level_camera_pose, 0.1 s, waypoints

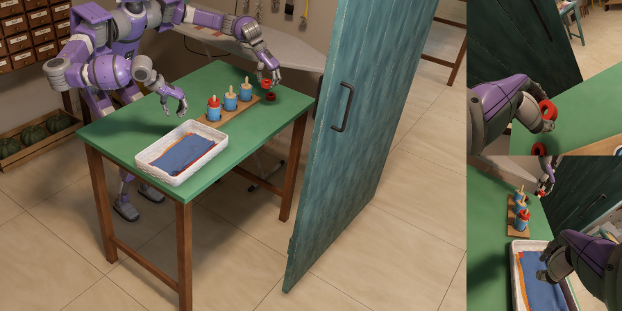R -175 901 1411, 0 100 0, 96 0 29, 21, tips 15 29 124, 21 64 125, 4 65 125, -13 65 122. L 189 908 1684, 0 100 0, -84 0 54, 41, tips 15 -17 124, 24 -72 126, 6 -74 125, -10 -42 56. Base. Camera 1853, 3 61 79, 100 -5 0
R456725603500600500596500529021t500500500i500500500m500500500r500500500 L547727671500600500416500554041t500500500i500500500m500500500r500500500 B500500500

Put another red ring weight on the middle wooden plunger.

R456725603500600500596500528021t500498500 L544725669499600500416499555026t501483497i499508499m500507497
